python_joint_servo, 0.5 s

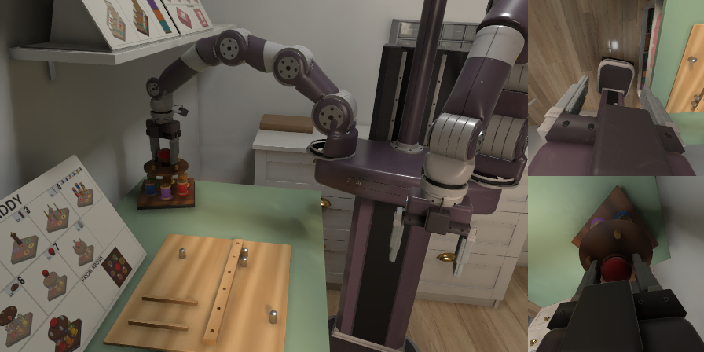R joints 89 48 18 60 -1 54 -86, 71 -708 921, -1 0 -100, -4 -100 0, 59. L joints -21 16 22 101 0 41 21, 410 55 983, 0 0 -100, 0 -100 0, 94. Torso joints 710. Base. Camera 1037 -24 1377, -86 -31 -41, -36 93 4
right.servo_j([1.546, 0.832, 0.313, 1.042, -0.010, 0.951, -1.501])
right.gripper.move(0.059)
left.servo_j([-0.361, 0.286, 0.385, 1.758, 0.001, 0.714, 0.361])
left.gripper.move(0.094)
torso.move(0.710)
base.move(0.000, 0.000, 0.000)

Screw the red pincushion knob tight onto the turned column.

right.servo_j([1.548, 0.831, 0.314, 1.044, -0.006, 0.947, -2.487])
